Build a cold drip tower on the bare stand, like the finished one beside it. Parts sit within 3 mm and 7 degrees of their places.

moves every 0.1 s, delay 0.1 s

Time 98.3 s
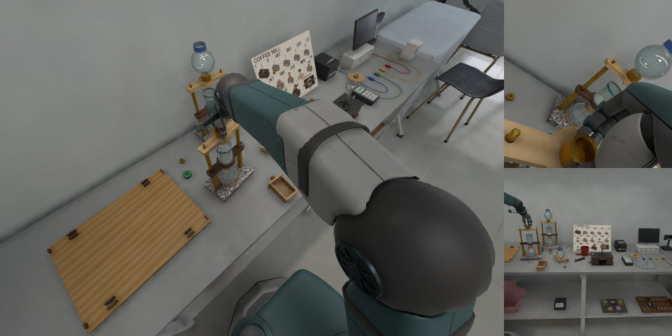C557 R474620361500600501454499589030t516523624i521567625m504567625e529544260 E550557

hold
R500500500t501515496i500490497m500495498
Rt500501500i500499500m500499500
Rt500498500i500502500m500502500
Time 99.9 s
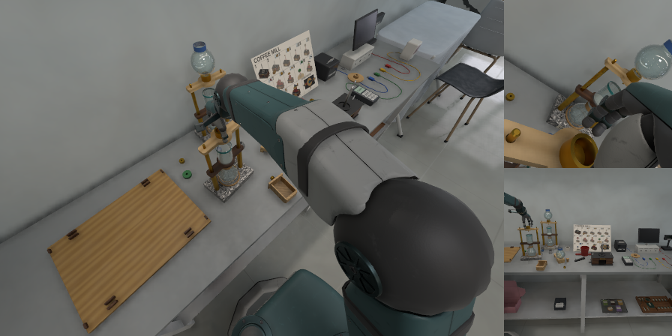C557 R474620361500600501454499589064t515507625i522586626m504586625e529544260 E550557

R500487500
R505481502500501500500
R514479505500503500500
R528484510500505500500
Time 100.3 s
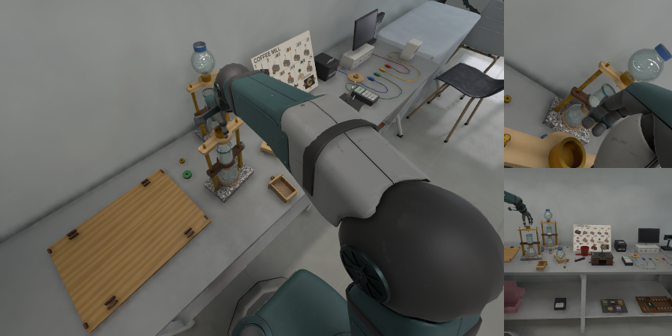C557 R476614362500600501455499589064t515507625i522586626m504586625e530544259 E550557

R541491517500508500500
R550497521500510500500
R553500522500510500500
R554501521500510500500
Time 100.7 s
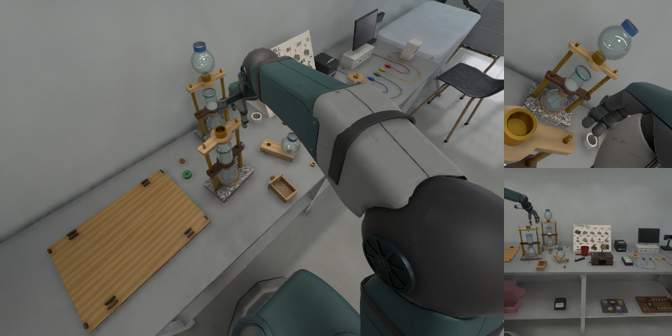C557 R495610370500600501468499595064t515507625i522586626m504586625e536543261 E550557

R555502521500510500500
R554507521500510500500
R551516521500509500500
R546527518500508500500
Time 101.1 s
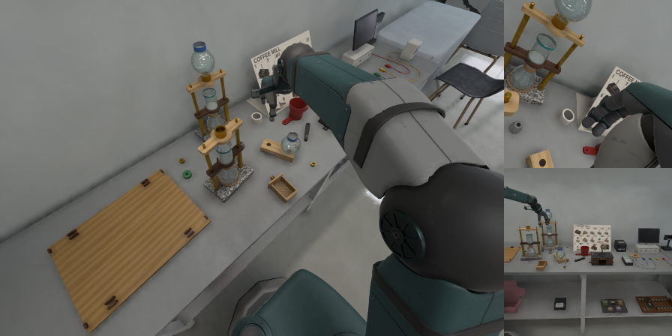C557 R517614379500600501482499598064t515507625i522586626m504586625e541545265 E550557

R540537515500507500500
R534543513500506500500
R531546512500505500500
R528546511500505500500
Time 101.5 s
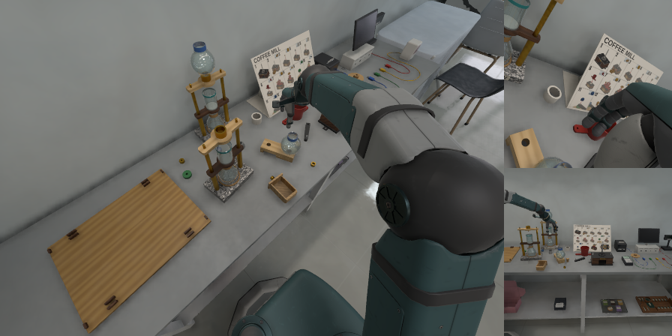C557 R532631385500600500492500600064t515507625i522586626m504586625e545550273 E550557

R525541510500504500500
R521533508500503500500
R515523505500502500500
R509514503
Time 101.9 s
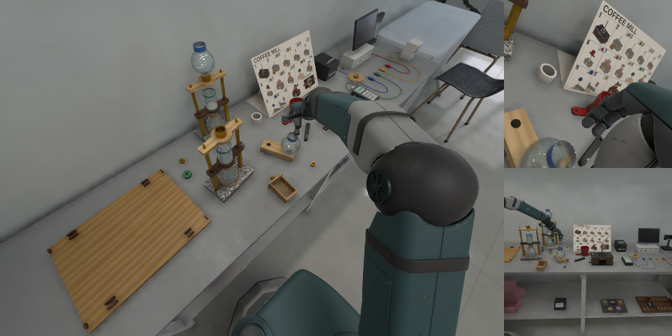C557 R540645388500600500496500600064t515507625i522586626m504586625e547555278 E550557

R504505501501501500500
hold
R501499499500500500500
hold
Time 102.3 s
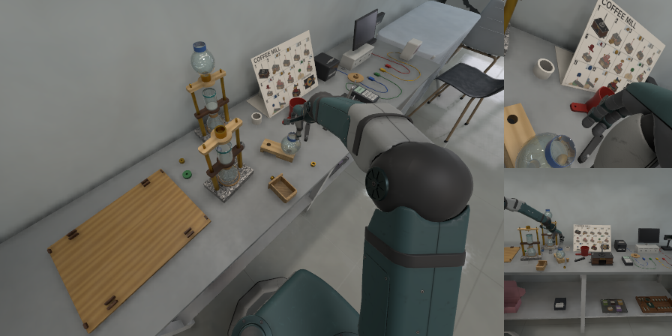C557 R541647389500600500497500600064t515507625i522586626m504586625e548557280 E550557

R500500500
R500503503
R500508508
R500516511
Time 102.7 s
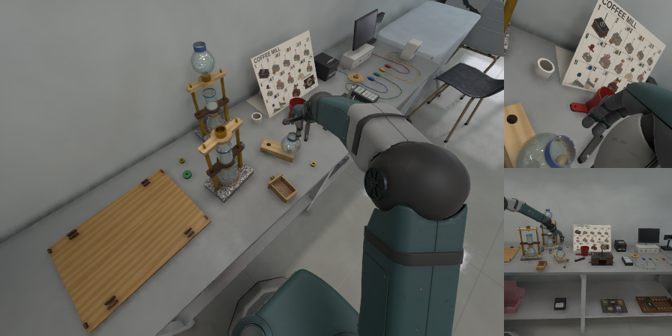C557 R541649390500600500497500600064t515507625i522586626m504586625e548558282 E550557

R500522513
R500524510
R500523505
R500520501
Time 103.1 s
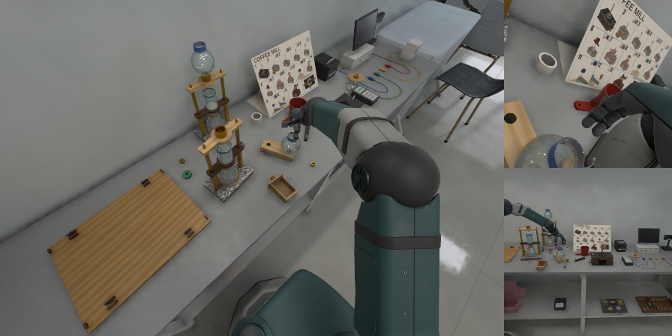C557 R541658394500600500497500600064t515507625i522586626m504586625e548565287 E550557

R500517500
R500512500
R500506500
hold
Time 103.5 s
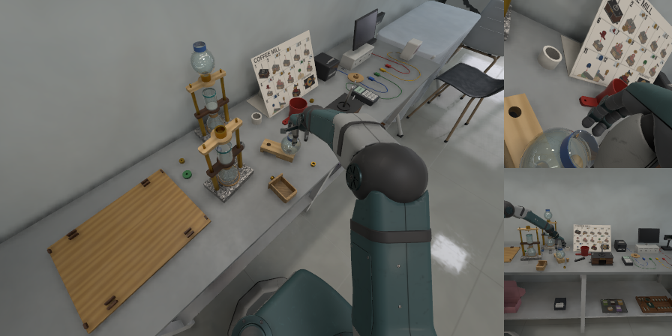C557 R541664394500600500497500600064t515507625i522586626m504586625e548567289 E550557

hold
Rt500505500i500495500m501494500
Rt500511500i500489500m501488500
Rt500511500i500489500m500488500
Rt500510500i500488500m500488500
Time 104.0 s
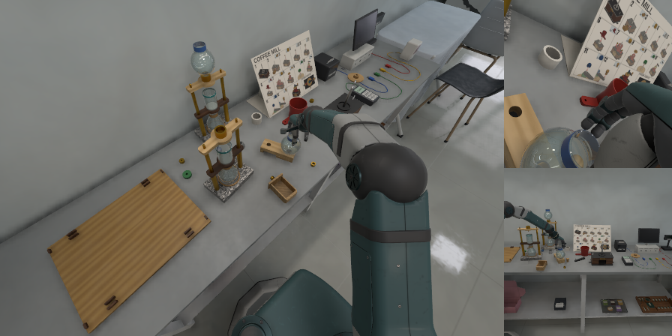C557 R541664394500600500497500600050t515514625i522578626m504578626e548567289 E550557

Rt500510500i500487500m500488500
Rt500510500i500493500m500495500
Rt500505499i499496499m500499499
Rt501516496i499490497m500497498
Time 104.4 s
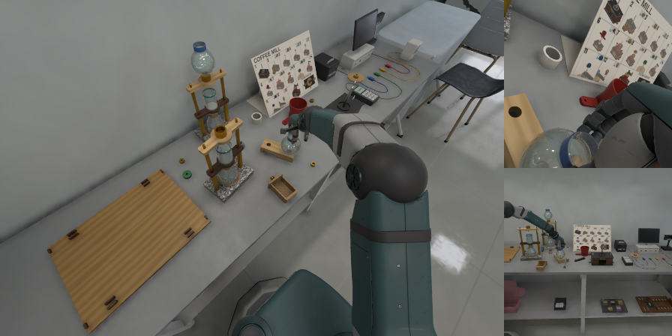C557 R541664394500600500497500600036t515519625i522570626m504570626e548567289 E550557

Rt502526492i499483494m500492496
Rt503529491i499481494m500491497
R500498500t503530491i499479494m501488497
R500491500i499479494
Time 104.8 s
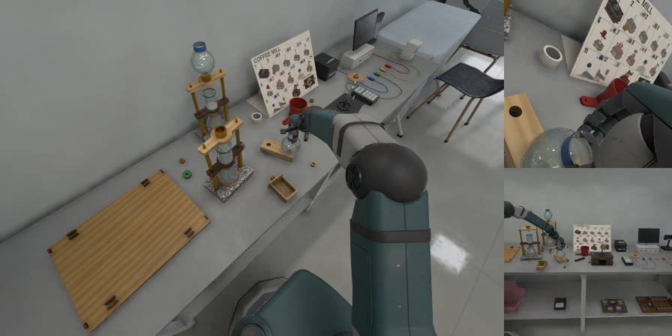C557 R541664394500600500497500600034t515521624i522570626m504570625e548567289 E550557

R500482500
R500474499
R499467498
R494460496500499500500
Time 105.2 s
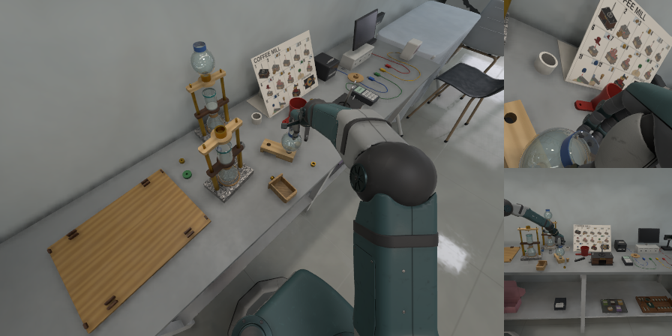C557 R541654394500600500497500600033t515521625i522569626m504569626e548563285 E550557

R489454494500498500500
R486450492500498500500
R485448492500497500500
R485448491499497500500
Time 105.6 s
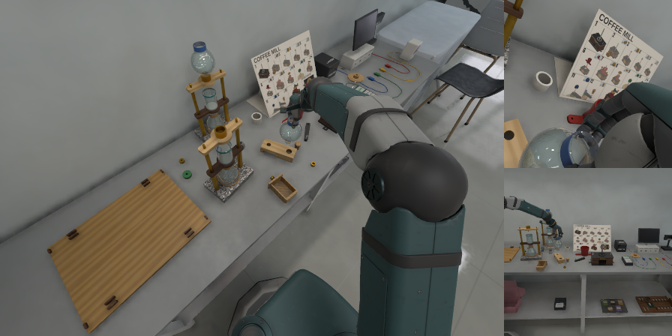C557 R536633391500600501494499600033t515521625i522569626m504569626e546555278 E550557

R485448491499497500500
R484448492
R485449491500498500500
R485449491500497500500
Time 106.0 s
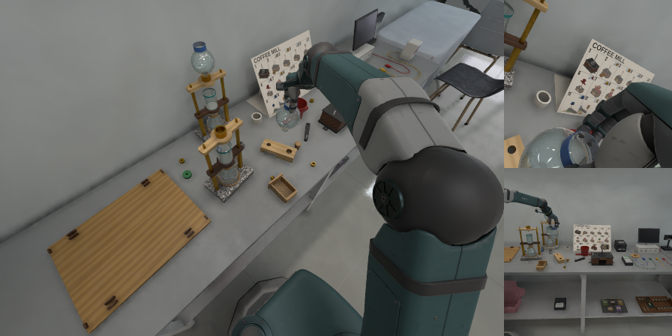C557 R530611388500600500490500600033t515521625i522569626m504569626e545549271 E550557

R484448491500497500500
R483449491500497500500
R480450490500497500500
R473457485500495500500
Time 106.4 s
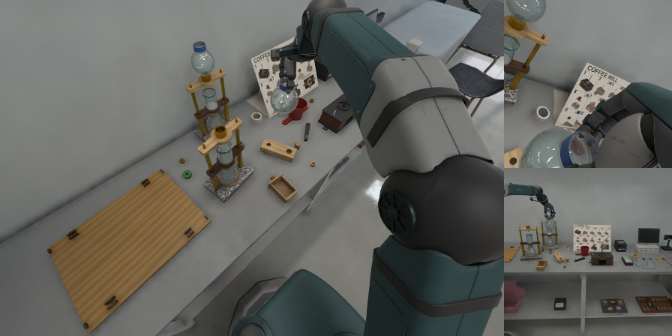C557 R524592384500600500486500599033t515521625i522569626m504569626e543547268 E550557

R465466480500494500500
R458479476500492500500
R454489474500491500500
R452497474499491500500
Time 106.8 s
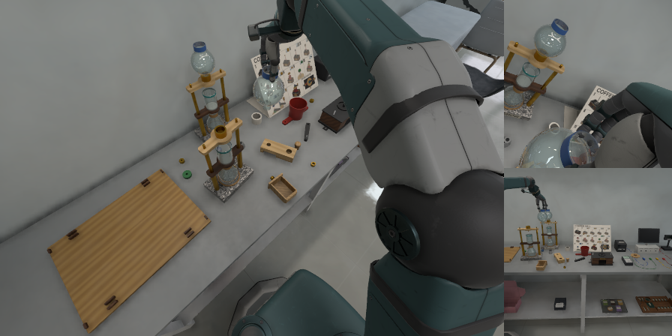C557 R506580374500600501475500597033t515521625i522569626m504569626e538543262 E550557

R451499474499491500500
R451500473500490500500
R452500473500490500500
R456503478500492501500
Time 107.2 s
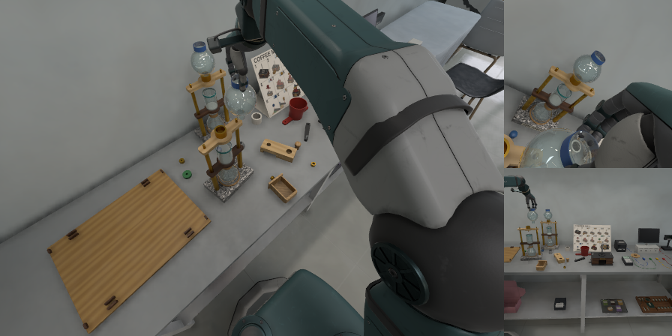C557 R486580363501600500461500592033t515521625i522569626m504569626e534541257 E550557

R462507486500494501500
R475512496500496500500
R486512503
R495507504
